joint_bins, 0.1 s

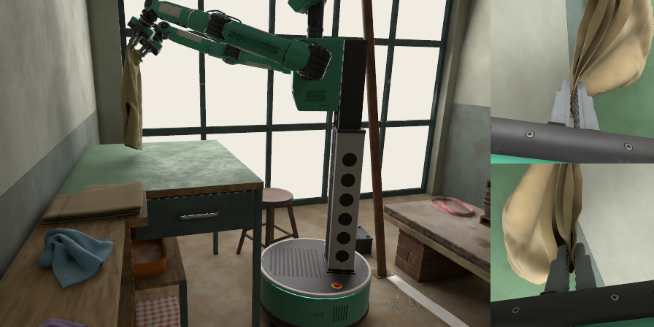R joints 98 10 -65 27 100 -69 -93, 909 -94 1296, 45 62 -65, 79 7 61, 8. L joints 110 -3 -91 27 -97 74 -56, 891 41 1333, 59 -1 -80, -80 -7 -59, 6. Torso joints 702. Base. Camera 203 1714 1225, 9 -97 -25, -100 -10 1

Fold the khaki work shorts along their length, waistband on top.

128 127 128 126 128 129 127 13 128 127 128 126 128 127 127 8 128 128 128 128
